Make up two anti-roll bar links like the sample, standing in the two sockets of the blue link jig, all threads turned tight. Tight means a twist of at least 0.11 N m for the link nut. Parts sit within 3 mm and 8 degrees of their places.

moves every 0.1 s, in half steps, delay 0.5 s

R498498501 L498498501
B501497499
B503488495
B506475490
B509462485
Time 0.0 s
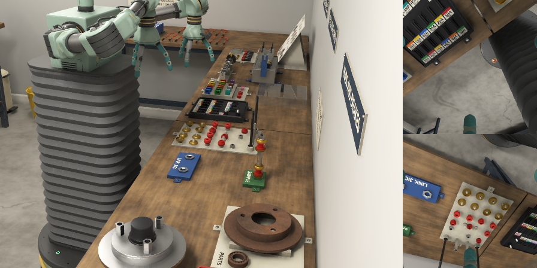C524 R453616664500600500532500595142t500418647i571541647m429541647e428578602 L494627736500600500468500405142t500582647i571459647m429459647e493582805

B512451480
B514443477
B515437474
B516433473
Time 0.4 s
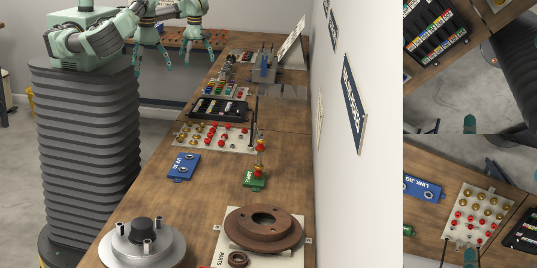C524 R453616664500600500533500595142t500418647i571541647m429541647e428578601 L494627736500600500468500405142t500582647i571459647m429459647e494582803

B516433473
B515435474
B514441476
B512448478
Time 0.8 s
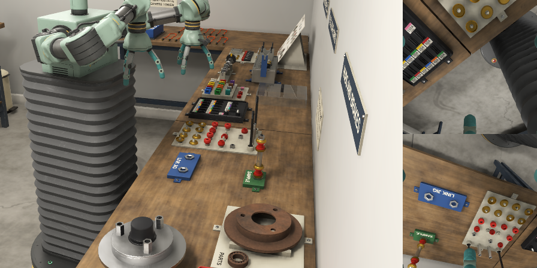C524 R447617636500600500538500592142t500418647i571541647m429541647e418578580 L492627706500600500462500407142t500582647i571459647m429459647e496582778

B510458483
B508469487
B505482493
hold
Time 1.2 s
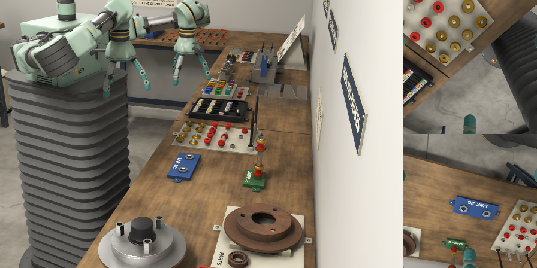C524 R437617606500600500545500589142t500418647i571541647m429541647e406578551 L488627671500600500456500410142t500582647i571459647m429459647e496582744

hold
hold
hold
hold
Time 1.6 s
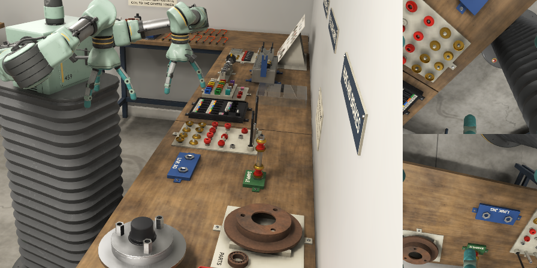C524 R430617586500600501549499587142t500418647i571541647m429541647e396577532 L483627650500600501452501413142t500582647i571459647m429459647e495582720

hold
hold
hold
hold
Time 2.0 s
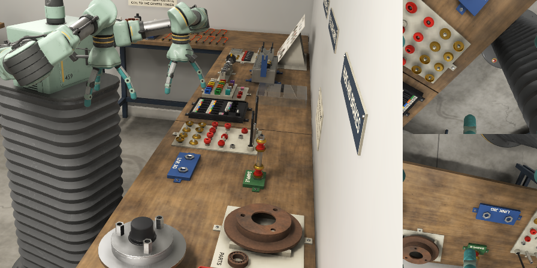C524 R430616588500600500549500587142t500418647i571541647m429541647e395577531 L484627651500600500451500413142t500582647i571459647m429459647e495583718

E501500
E516499
E544498
E579497
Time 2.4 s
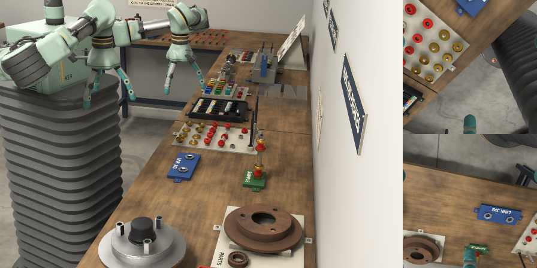C524 R430617586500600500549500587142t500418647i571541647m429541647e394578530 L483627650500600500451500413142t500582647i571459647m429459647e495582717

E610496
E627495
E626495
E607496
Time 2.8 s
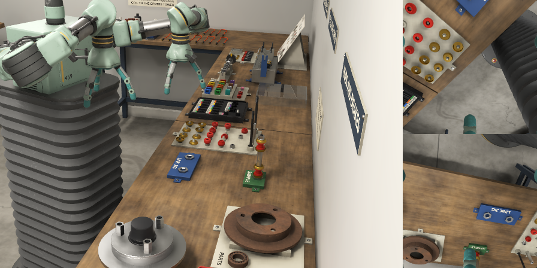C524 R430616587500600500549500587142t500418647i571541647m429541647e394578530 L483627650500600500451500413142t500582647i571459647m429459647e495582718

E572497
hold
hold
hold
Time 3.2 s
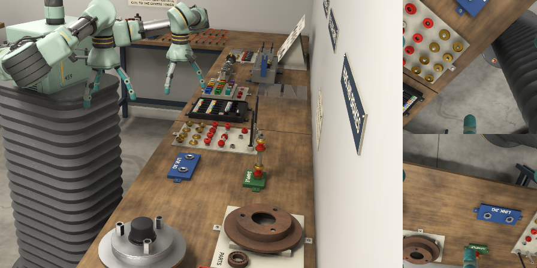C524 R430616587500600500549500587142t500418647i571541647m429541647e394578530 L483627650500600500451500413142t500582647i571459647m429459647e495582718

hold
hold
hold
hold
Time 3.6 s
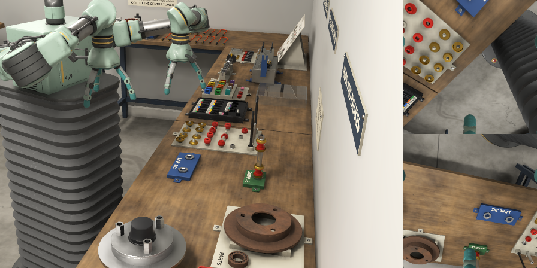C524 R430616587500600500549500587142t500418647i571541647m429541647e394578530 L483627650500600500451500413142t500582647i571459647m429459647e495582718

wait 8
R491500485500504500500 L512498501500498500500t500497500i498501500m502501500
R484500465500512498500 L526498501498496500500t500489500i490506500m510506500
R472504430498522498500 L542498502498494500500t500488500i490506500m510506500
R459506402498532500500 L546498502500494498500t500490500i490505500m510505500
R450508379500538500500 L550496503500492498500t500493500i491505500m509505500
R445508367500542500500 L552496503500492498500t500494500i490506500m510506500
R445510365500542500500 L552496503500492500500t500495500i491506500m509506500
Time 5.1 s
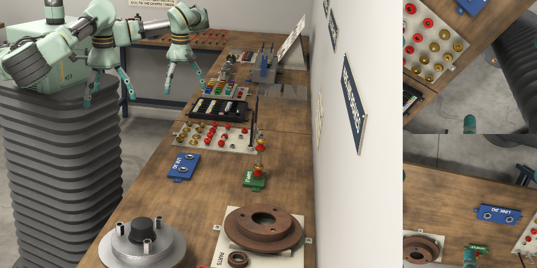C524 R430616587500600500549500587142t500418647i571541647m429541647e394578530 L483627650500600500451500413142t500582647i571459647m429459647e495582718

R445510367498542500500 L552498505500492500500t500494500i491506500m509506500
R449508377498540500500 L554498505500492500500t500493500i490506500m510506500
R456506389498536500500 L554498505500492500500t500492500i490505500m510505500
R465504414500530500500 L554498505500492498500t500492500i490505497m510506497
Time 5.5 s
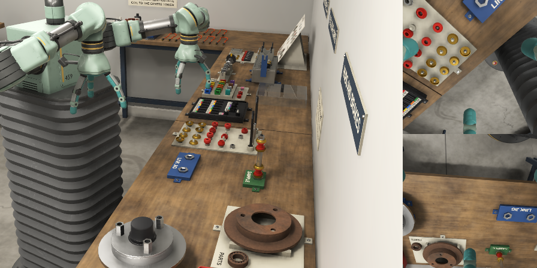C524 R424618571500600500563500578142t500418647i571541647m429541647e378580523 L492627650500600500455500411118t500567647i558466647m442466647e495582719

R475502439500520500500 L554498505500492498500t500492499i490506492m510506492
R486500467498512500500 L554498505500492498500t500492500i490506489m510506489
L554498505500494500500t500491499i489506489m511506489
L552498505500494500500t500488493i496502494m504502494
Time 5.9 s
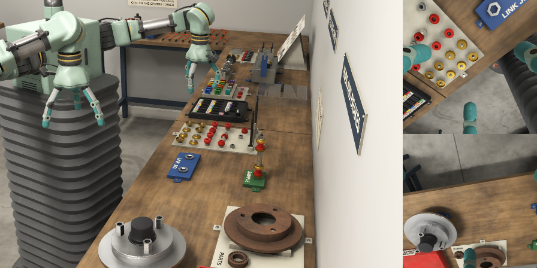C524 R415620548500600500580499560142t500418647i571541647m429541647e354583519 L501627651500600500459500409095t500560647i546474647m454474647e494581720

L552498505498492500500t500488490i497502497m503502497
L552496505498492498500t500488488i497502499m503501499
L552498505500492498500t500490494i498501499m502501499
L552498505500492498500t500491498i488507493m512507493
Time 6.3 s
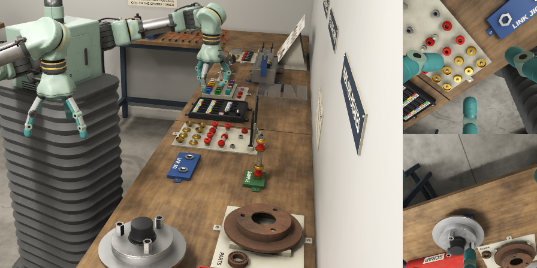C524 R410621535501600501588499547142t500418647i571541647m429541647e345585519 L511627651500600500464500407068t500550646i533481640m467481640e494580719

L552498505500492500500t500502501i499501500m501501500
L552498505500492500500t500502498i501499501m499499501
L552498505500492500500t500501498
L552498505500492498500t500496498i494503497m506503497
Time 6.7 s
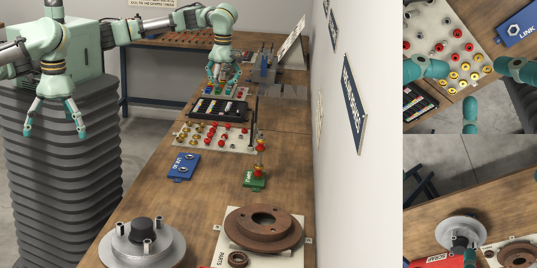C524 R410621535500600500588500547142t500418647i571541647m429541647e345585519 L520627651500600500468499405048t500534637i527485633m473485633e495580716

L552498505500492498500t500489495i484509490m516509490
L552500505500492498500t500499499i500501500m500501500
L552504505500492500500t500503501i508496504m492496504
L548516505500492500500
